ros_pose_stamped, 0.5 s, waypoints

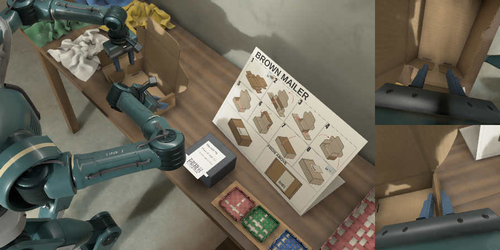R 522 -101 44, 70 -8 -71, -12 -99 -1, 18. L 526 100 75, 1 0 -100, -99 10 -1, 46. Base. Camera 8 -779 1094, 40 43 -81, 73 -68 0
right_pose: {position: {x: 0.5221, y: -0.1013, z: 0.0436}, orientation: {x: 0.922, y: -0.056, z: 0.382, w: 0.019}}
right_gripper: {position: 0.0184}
left_pose: {position: {x: 0.5261, y: 0.1005, z: 0.0753}, orientation: {x: -0.670, y: 0.742, z: -0.005, w: 0.006}}
left_gripper: {position: 0.0456}
base: {forward: 0.0000, left: 0.0000, turn_left: 0.000}

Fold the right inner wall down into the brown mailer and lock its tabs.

right_pose: {position: {x: 0.5251, y: -0.1061, z: 0.0372}, orientation: {x: 0.924, y: -0.058, z: 0.378, w: 0.024}}
right_gripper: {position: 0.0096}
left_pose: {position: {x: 0.5241, y: 0.1007, z: 0.0593}, orientation: {x: -0.671, y: 0.742, z: -0.002, w: 0.002}}
left_gripper: {position: 0.0484}
